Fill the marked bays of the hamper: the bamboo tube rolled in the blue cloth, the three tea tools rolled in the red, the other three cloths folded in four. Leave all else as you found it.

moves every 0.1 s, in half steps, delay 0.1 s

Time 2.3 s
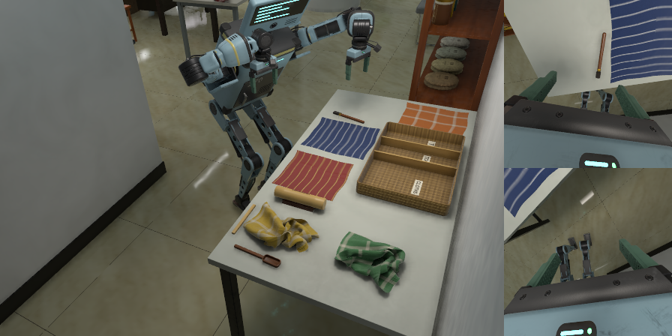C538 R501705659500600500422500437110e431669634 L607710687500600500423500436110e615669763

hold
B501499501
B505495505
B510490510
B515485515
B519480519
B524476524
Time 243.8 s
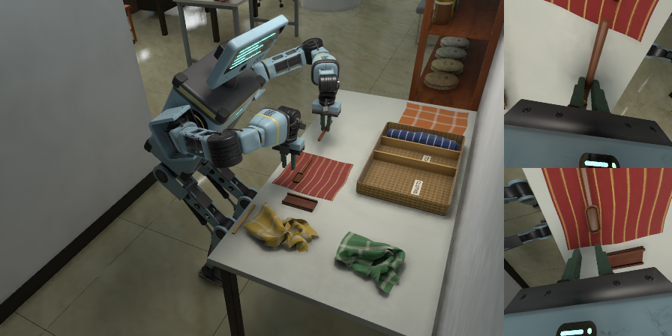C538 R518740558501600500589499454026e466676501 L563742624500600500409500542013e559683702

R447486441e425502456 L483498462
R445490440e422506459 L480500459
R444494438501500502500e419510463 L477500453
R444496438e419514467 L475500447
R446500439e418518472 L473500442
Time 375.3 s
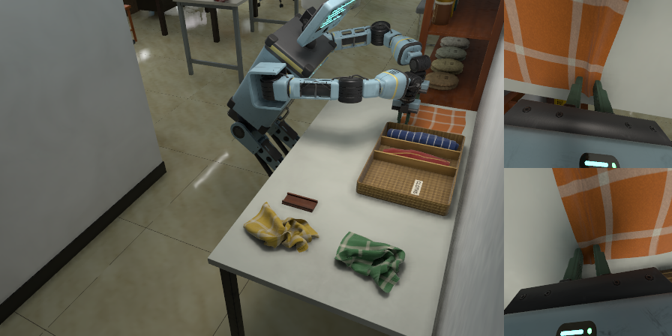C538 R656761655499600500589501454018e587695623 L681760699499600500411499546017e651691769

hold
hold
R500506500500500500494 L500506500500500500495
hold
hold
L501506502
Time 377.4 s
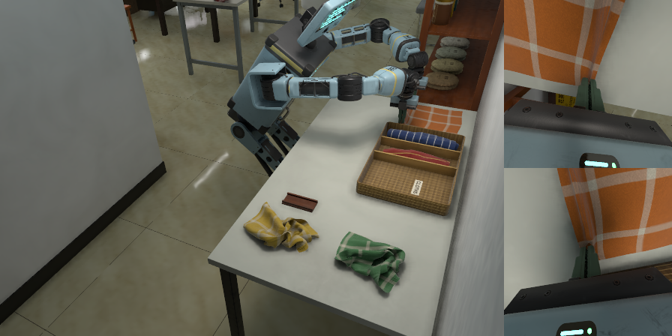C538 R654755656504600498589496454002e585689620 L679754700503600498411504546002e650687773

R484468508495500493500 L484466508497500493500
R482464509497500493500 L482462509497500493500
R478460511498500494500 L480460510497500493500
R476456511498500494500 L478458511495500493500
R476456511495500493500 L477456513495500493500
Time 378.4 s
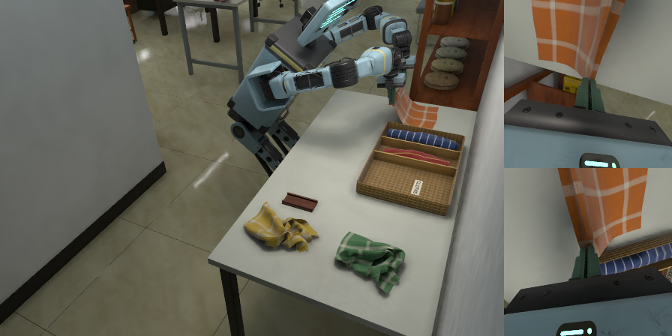C538 R642731663517598491587481455002e576671615 L666730707517598491413519545002e645676788

R471446513497500493500 L471444513495500493500
R470446516496500495500 L471446513496500495500e490492523
R472446515496500495500 L472446515498500494500e493498520
R473448515497500493500 L472448515497500493500e496504517
R473450513497500493500e489484498 L473448515497500493500e497502514
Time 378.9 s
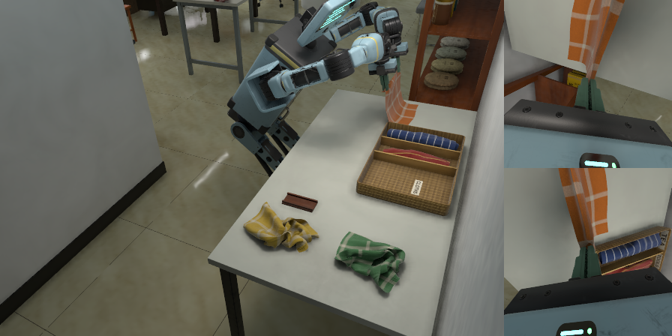C538 R634717667524596488586474456002e571662614 L659715711524596488415527545002e642674794

R475452514495500493500e493488498 L475452514497500493500e491492514
R476456511496500495500e493486503 L478454511498500494500
R478456511496500495500e493486503 L480454510496500495500
R482458509495500493500e496494501 L482458509495500493500e494494507
R484460508497500493500e495492504 L484460508497500493500e501502504
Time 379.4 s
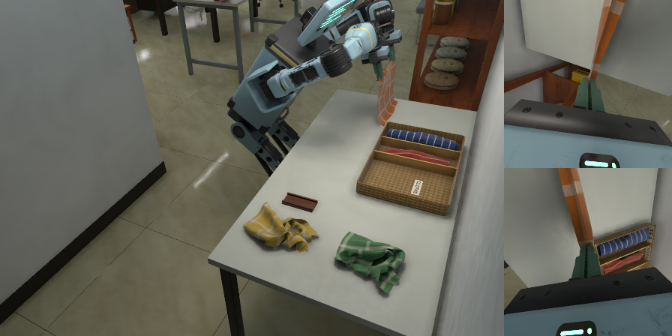C538 R628704670530594485584466457002e569659614 L653703714530594484416534543002e640671797

R486464508497500493500 L484466508497500493500
R488466507495500493500 L486466508497500493500
R488468507495500493500 L488466507497500493500
R488468507495500493500 L490470506498500494500
R491474504498500494500 L491472504496500495500
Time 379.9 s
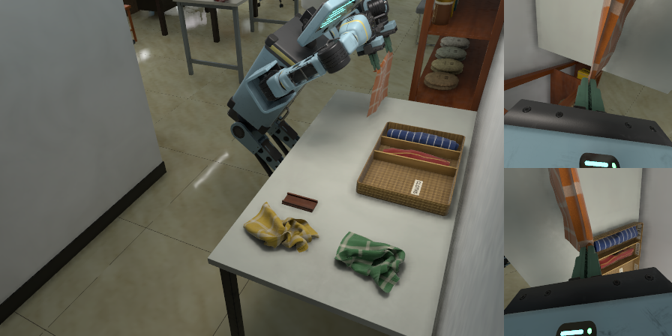C538 R625695672536591481581459458002e567654616 L649694716536592482419540543002e639669798

R494484502499500496500 L494482502
L498494501499500498500
hold
hold
hold
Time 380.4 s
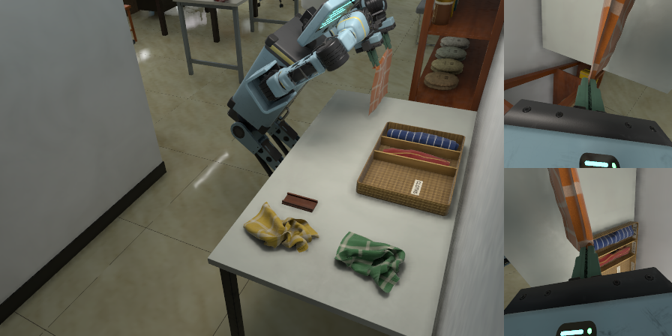C538 R624693672538591481581458458002e566653616 L648691716537591481420542542002e638668799

hold
hold
hold
hold
hold
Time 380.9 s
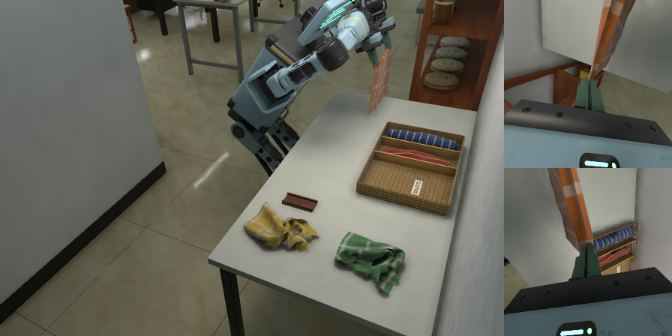C538 R624693672538591481581458459002e566653616 L648691716537591481420542542002e638668799

R502520499501500504500 L502522499501500502500
R504540499502500506500 L504540499502500506500
R510546494502500506500 L511546496505500507500
R518540491502500506500 L519540493504500505500
R523534487505502507500e510518494 L524536489502500506500e506512493
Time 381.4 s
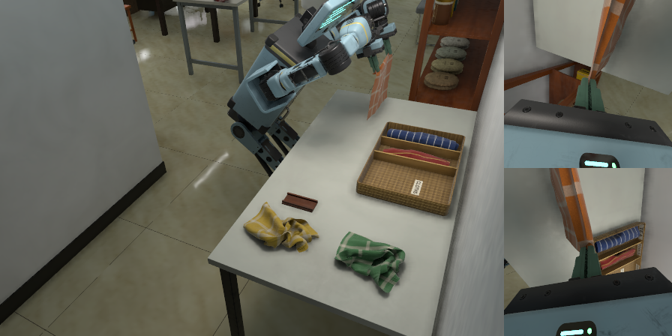C538 R626701671534592482582462458002e569658614 L651700715534592483418538543002e640672798

R527532485505500507500 L527532485503500507500
R530530484502500506500 L530530484503500507500
R534528483502500506500 L532530483504500505500
R534528483504500505500 L534528483504500505500
R532528483504500505500 L532528483502500506500
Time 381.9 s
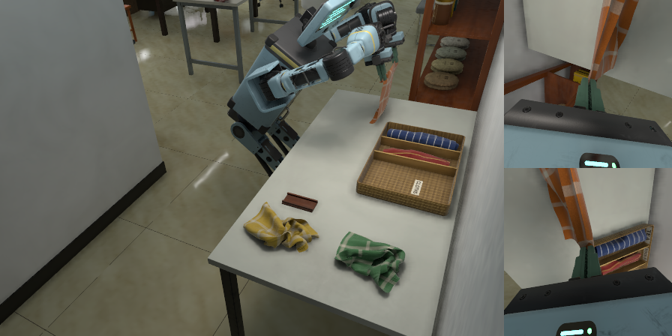C538 R634709667528595486584468456002e572664613 L659708711528595486416532544002e643675794

R532528483502500506500 L532530483502500506500
R530530484502500506500 L531530486504500505500
R530530484504500505500 L531530486502500506500
R528532485505500507500 L528530485502500506500
R528532485503500507500e511516506 L527532485504500505500e507506480
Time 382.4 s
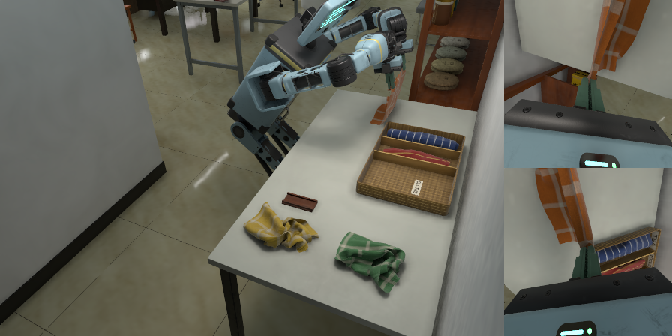C538 R642718662523597489586475455002e576671614 L667716706523597488414526545002e646679788

R527532485502500506500 L527532487505500507500
R527530485502500506500 L527532487503500507500
R527532485504500505500 L527534487502500506500
R528534485504500505500 L527536487502500506500
R527536487502500506500 L527536485504500505500
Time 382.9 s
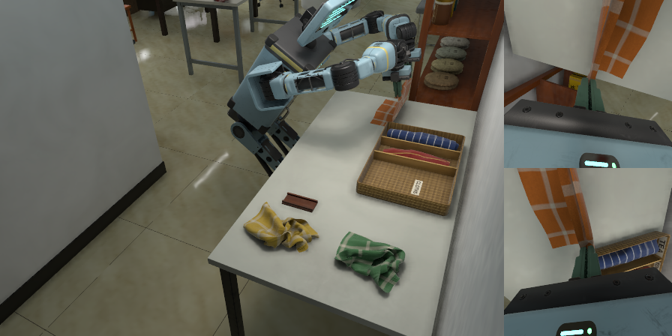C538 R650727658517598492587481455002e579677616 L674726703517598491413519546002e648682782

R524538489502500506500 L525538488504500505500
R520540490502500506500 L520538490502500506500
R509540495502500506500 L507540495502500506500
R494542502502500506500 L493540503504500505500e502510499
R480540510504500505500 L480540510504500505500
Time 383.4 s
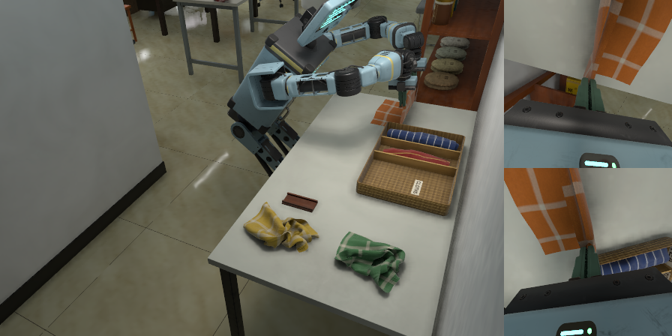C538 R653737657511599494588487455002e582684617 L677736701511599494412513546002e650687778

R473538513505500507500 L473536515502500506500
R471534513503500507500 L470534516503498507500
R473528515502502506500e499508492 L473530515503500507500
R482516509501500504500e500502494 L484518508
R494504502501500502500e497498499
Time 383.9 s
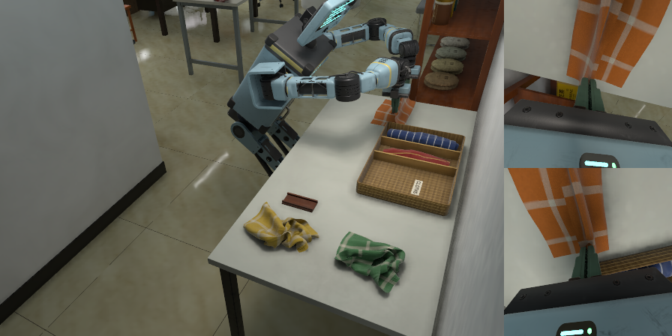C538 R646745660507600497589493454002e582687615 L671744704506600497412507546002e650690782

R500500500 L498500501
hold
hold
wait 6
R491506504501500502500 L493506505503500501500
R481514507 L486514508
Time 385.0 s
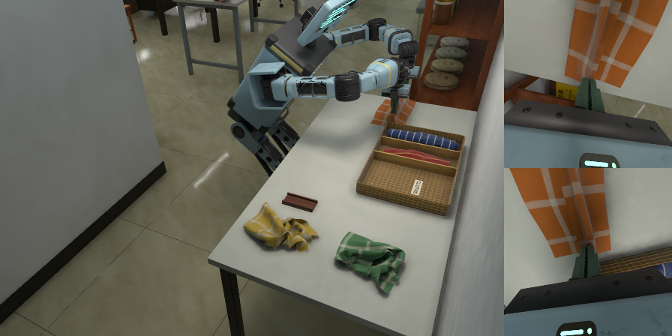C538 R646746661506600497589494454002e582687615 L670744705506600497412507546002e650690782

R475520512501500504500 L478522511501500504500
R471524513501500504500 L475526512501498504500
R467530515501500504500 L473530513501500504500
R467534515501500504500 L473532513501500504500
R470534516501500504500 L475532512501500504500e498506511
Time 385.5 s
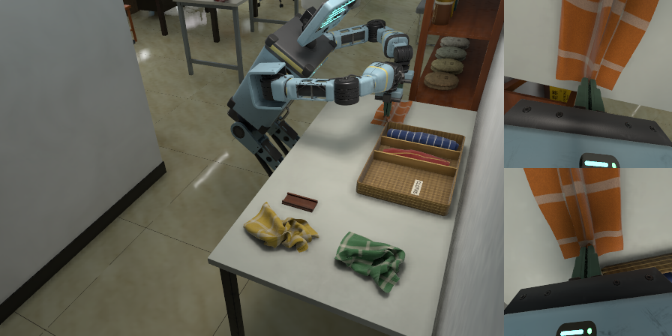C538 R638753664503600499589497454002e581691612 L663752708503600499411503546002e649694785

R473530513501500504500 L476530511501500504500
R478528511502500506500 L480524510501500504500
R484524508503500503514 L486522508501500504514
R486514508 L488514507
R487504505500500500516 L487506505501500502526
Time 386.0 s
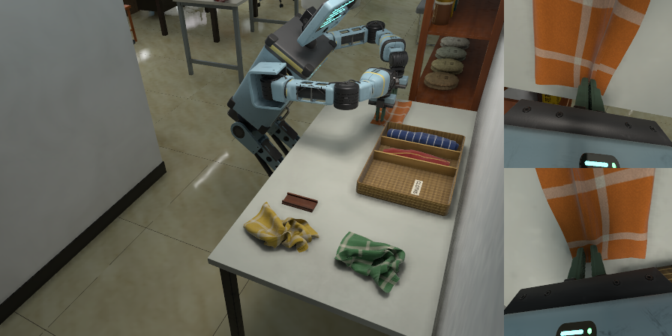C538 R632759667500600500589500454016e580694610 L659758710500600500411500546016e649696787

R488500507e501492502 L487500505
R490500506500500500512 L490500506500500500512
R490500506 L490500506
R491498504 L491498504
R493488503 L493488503
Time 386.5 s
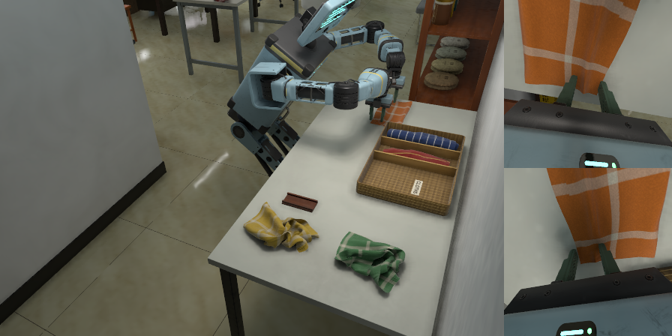C538 R629759669501600500589500454040e580693610 L656758712500600500411500546040e649696789

R496478501 L496478501
R499472503 L498472501
R498474501 L498474501
R498484501 L498484501
hold
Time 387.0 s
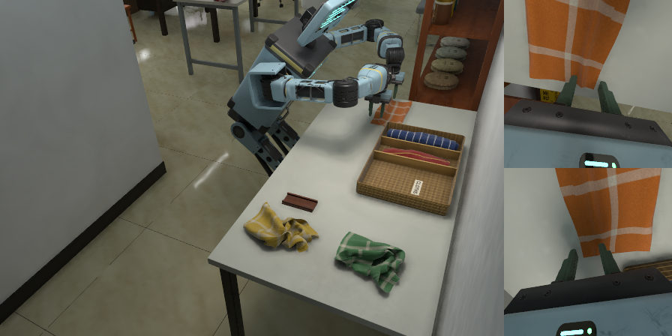C538 R629753669501600500589500454040e579690610 L655752712500600500411500546040e648694789

hold
hold
R502496499501516502500 L499492503
R504492499500530500500 L497484503
R506488500500536500500e500486504 L497480503e499494503
R506488500500538500500 L495480504e499484503
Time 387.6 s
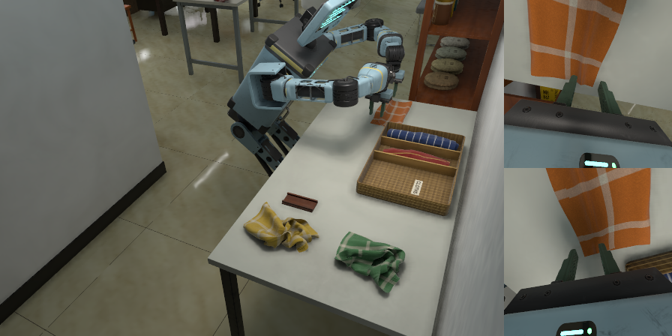C538 R629752669500600500579500439040e579689610 L654749713500600500411500546040e648693790

R507488497500538500500 L491478505
R509490495500538500500 L488476507
R512488493500536500500 L485472506
R515490494500536500500 L483472507
R517492493500536500500 L479474508
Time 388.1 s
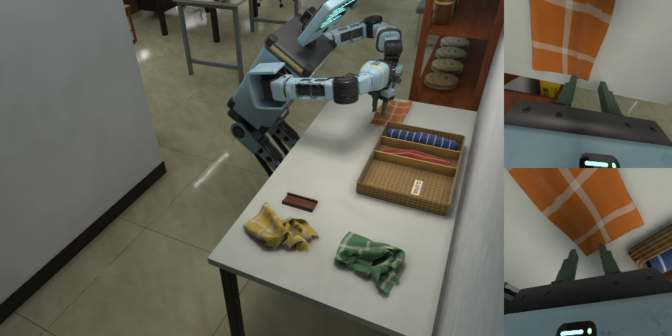C538 R632749668500600500554500416040e580687611 L651743714500600500411500546040e647689792

R518494491500538500500e500488506 L476476511
R519496488500536500500 L474478510
R519498488500536500500 L474480510
R519504488500536500500 L473484508
R520508490500536500500 L476488509
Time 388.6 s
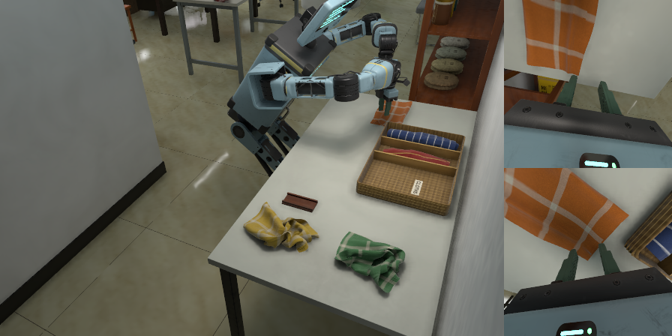C538 R637748665500600500522500403040e580686613 L644737717500600500411500546040e646687794

R518510491499538498500 L479490508
R515512490499538498500 L481490507
R512514491500536500500 L481492505
R508516493500536500500 L482494505
R506516493500536500500e500502500
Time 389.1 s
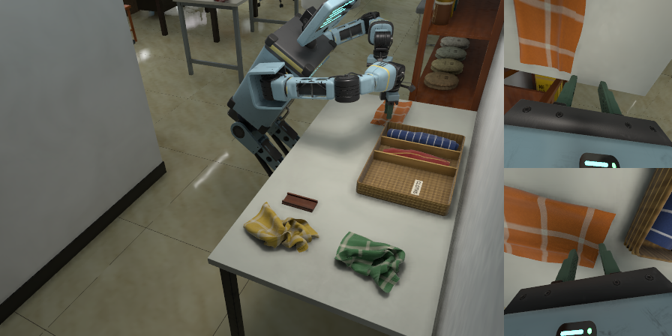C538 R641752663500600500488500401040e581688614 L639735719500600500411500546040e645686796

R504514494500536500500e501496502
R503512497500536500500 L500500500
R503512497500536500500
R501512497500528500500
R499512498500518500500
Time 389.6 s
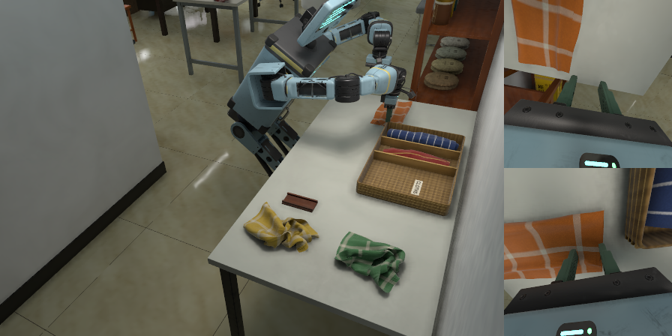C538 R642755661500600500457500410040e582689614 L639735719500600500411500546040e645686796

R500508500
R500502500500502500500
R500500500
hold
R500502500
R498514501
R496524501
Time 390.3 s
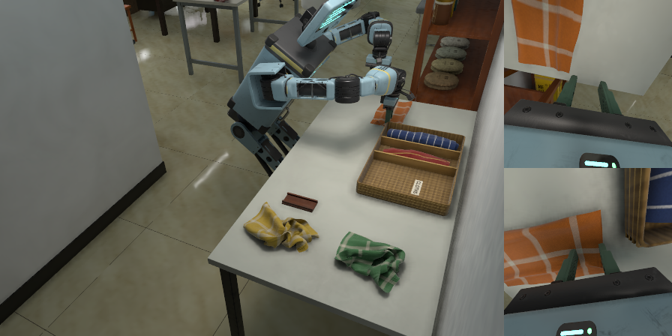C538 R641757661500600500454500411040e582690614 L639735719500600500411500546040e645686796

R497524499
R499516498
hold
R500506500
hold
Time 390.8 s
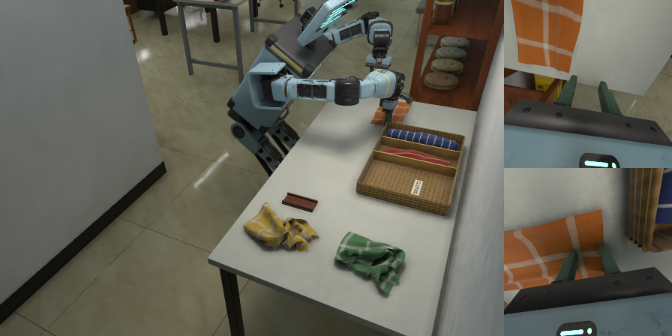C538 R641760661500600500454500411040e582691614 L639735719500600500411500546040e645686796

hold
R500506500500500500495
hold
hold
hold
R500506500502500499495
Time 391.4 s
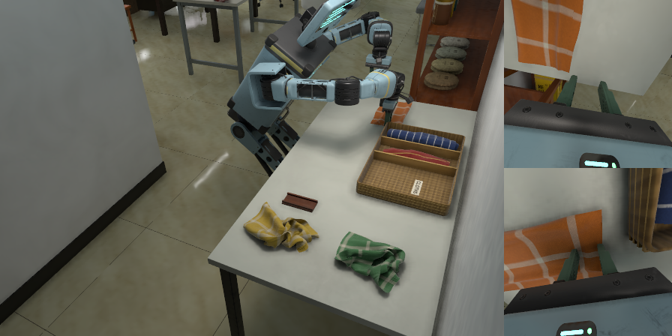C538 R641760661500600500454500411035e582691614 L639735719500600500411500546040e645686796

hold
R500506500500500500500
hold
R500506500500500500496
hold
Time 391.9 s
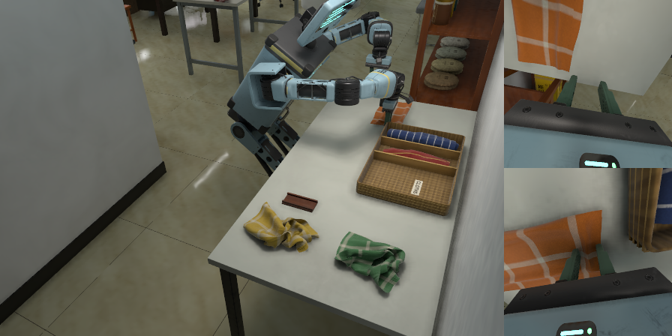C538 R641760661500600500454500411026e582691614 L639735719500600500411500546040e645686796

hold
hold
R501506502500500500495
hold
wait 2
R500506500502500499495
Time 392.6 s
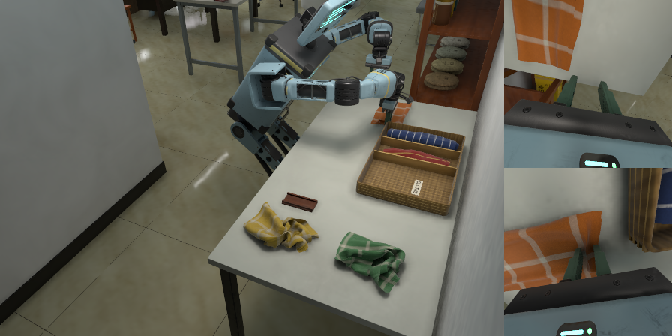C538 R641760661500600499454500411022e582691614 L639735719500600500411500546040e645686796

hold
hold
hold
R500506500500500500495
hold
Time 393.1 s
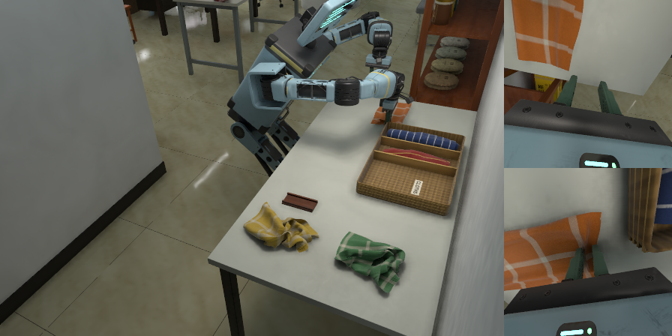C538 R641760661501600500454500411012e582691613 L639735719500600500411500546040e645686796

hold
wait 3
R501504502500500500494
R501502502500500500494
hold
R498502501500500500495
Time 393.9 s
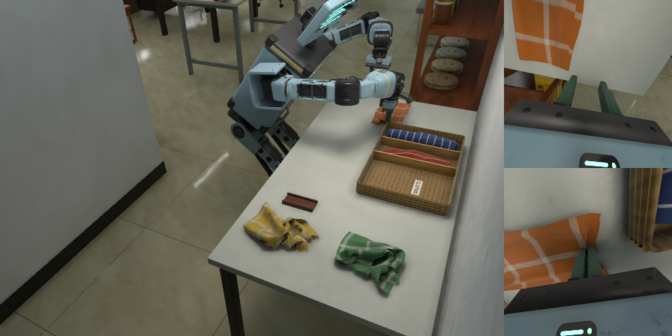C538 R641760662501600500454500411003e582691614 L639735719500600500411500546040e645686796

hold
hold
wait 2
R500492500
R500482500
R500470500
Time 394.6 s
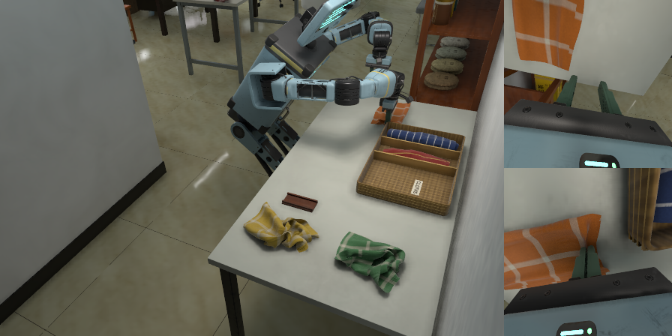C538 R641759662500600500454500411002e582691613 L639735719500600500411500546040e645686796

R499464498
R499460498e495476498
R497460497e493472498
R497462497
R499466496501500502500
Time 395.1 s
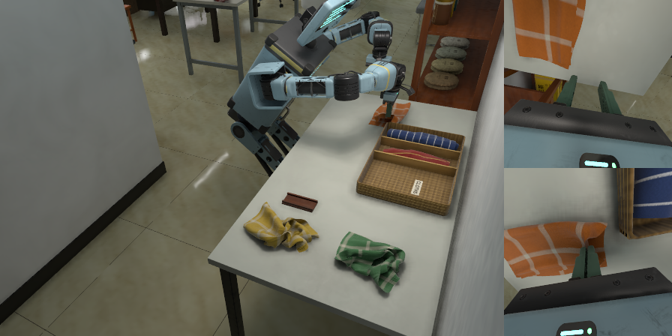C538 R640748661501600500454500411002e580685613 L639735719500600500411500546040e645686796

R499468496
R499476496
R499486498
R500496500
hold
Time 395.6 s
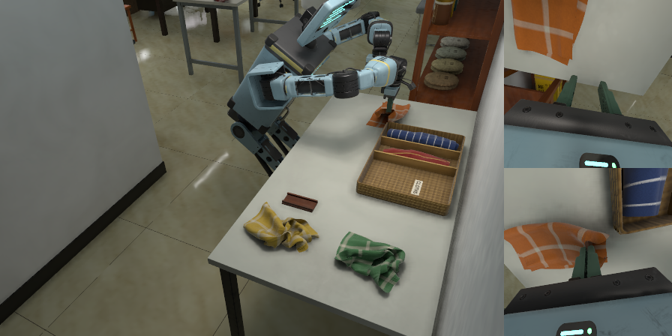C538 R640743660500600500454500411002e580683613 L639735719500600500411500546040e645686796

hold
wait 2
R503508501
R504514500500502500500
R506520500500504500500
R506524498500504500500
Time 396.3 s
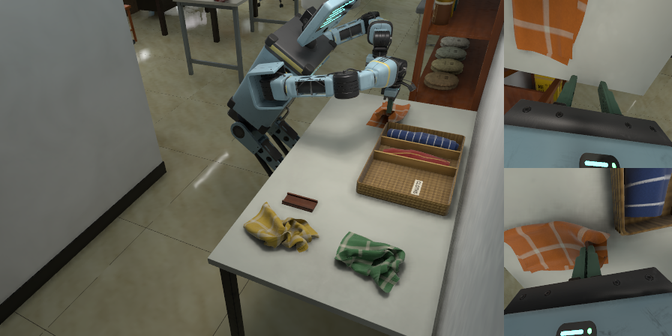C538 R641746660500600500453500412002e580684613 L639735719500600500411500546040e645686796

R506528498499504498500
R504530499499504498500
R500532500500504500500
R496532501500504500500e502510499
R493528503500504500500e499508496
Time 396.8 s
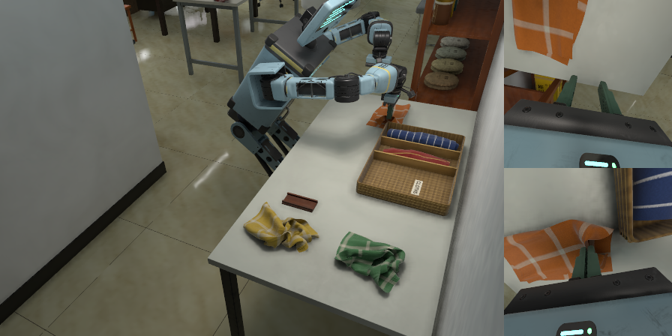C538 R641754660500600500449500414002e581688613 L639735719500600500411500546040e645686796

R491522504500504500500e499506496
R488518502502504499500
R488514502500504500500
hold
hold
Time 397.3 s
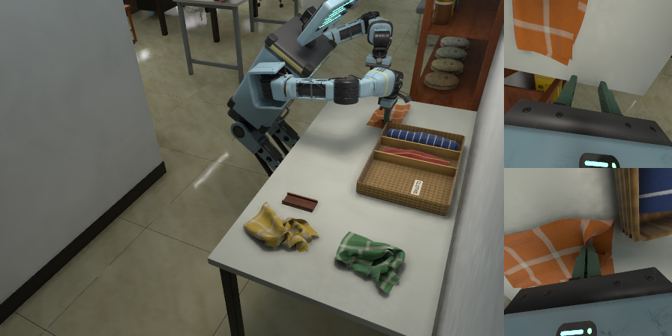C538 R639758661500600500447500415002e581689612 L639735719500600500411500546040e645686796

R500502500
hold
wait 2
R493502503
R484504504500502500514
R485504499
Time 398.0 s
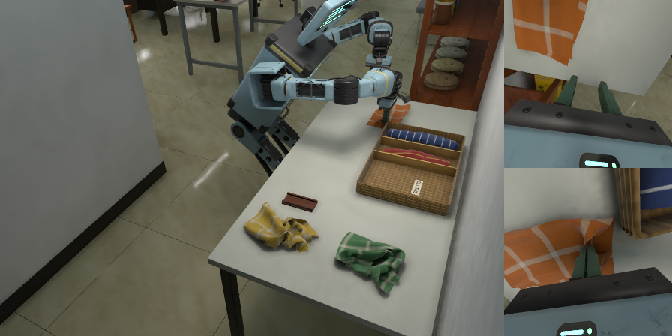C538 R637758662500600500446500416003e580689611 L639735719500600500411500546040e645686796

R488502492500500500528
R490500487
R490500487501500502516
R490500487
R491498488
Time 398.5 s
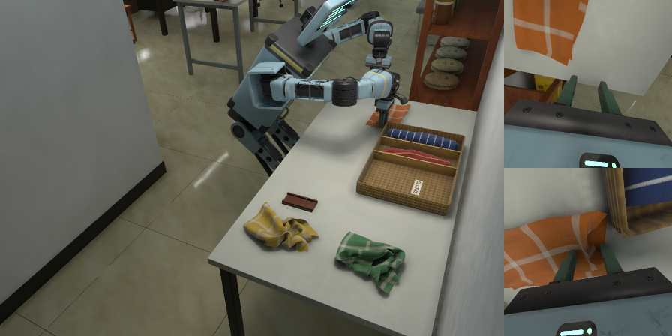C538 R634759659500600500446500416046e578689608 L639735719500600500411500546040e645686796

R496486495
R499474503
R499468509
R497466510e498476505
R499466509
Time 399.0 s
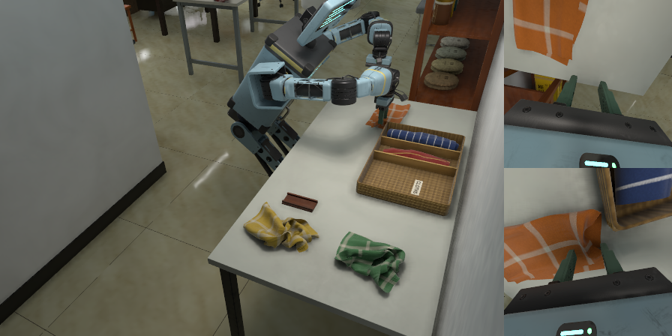C538 R634752659500600500446500416046e577686608 L639735719500600500411500546040e645686796

R499470509
R500480506
hold
hold
hold
R498500501502484499500 L502502495
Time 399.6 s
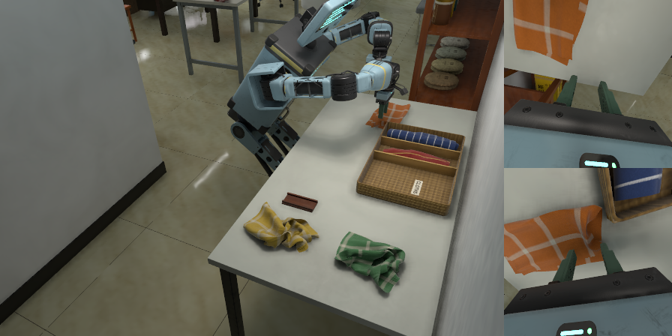C538 R634748660500600500446500416046e577683609 L639735719500600500411500546040e645686796

R496500501502468499500 L505504490e502492489
R496500500500460500500 L508506486
R494500500500460500497 L510506487
R494500502500462500500 L510508487
R494500502500462500500e500498500 L509508486
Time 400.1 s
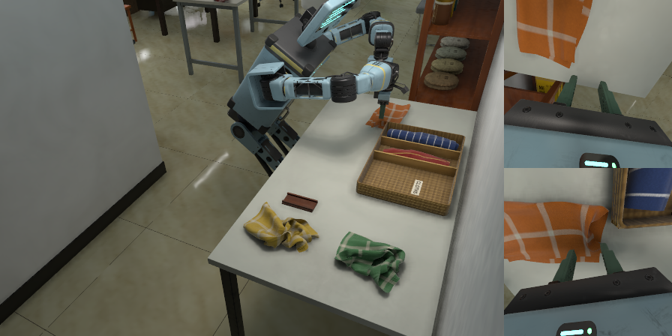C538 R632748660500600500474500404043e577685607 L640736716500600500411500546040e646685793

R494502502500460500500 L511510483
R494504500500460500500 L511512483
R492506501500462500500 L512516482
R494506500500462500500 L514516480500500500497
R494508502500462500500 L514516480
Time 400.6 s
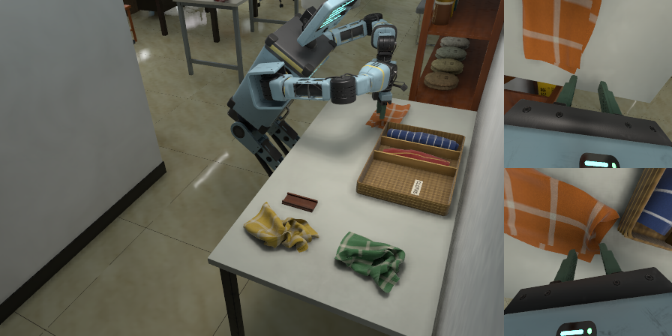C538 R631749661500600500510500400043e576686606 L644739711500600500411500546039e648687788

R494508502500462500497e499504498 L514518482
R496508501500460500500e499502498 L514520482
R498508501500460500500e499502498 L512520482500500500500
R496510501500462500500 L511520485
R496510500500462500500 L512522487
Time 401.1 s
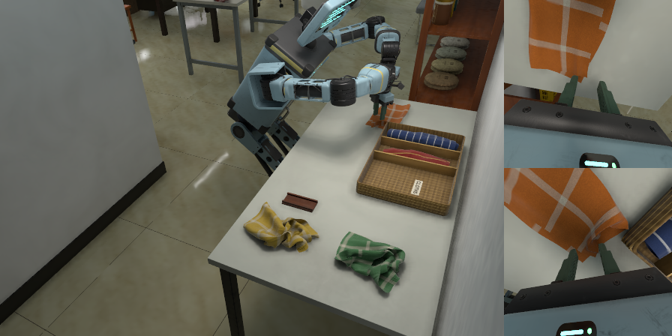C538 R630751661500600501545500411040e576688606 L647744706500600500411499546037e649689783

R498508501501462502500 L510522487
R498508501501462502497 L509520490
R498508501500462500497 L509520490
R498506501500460500500 L508518493
R500506500500460500500 L506516493
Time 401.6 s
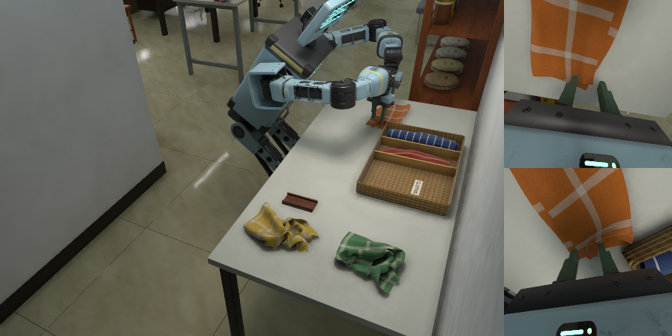C538 R629753661499600501573501432037e576690605 L650750703499600500411499546037e650692781

R500506500500464500500e500500500 L506514493
R498506501500472500500 L506514493501500502500
R498504501500480500500 L505512496
L501508497
R499500498500498500500
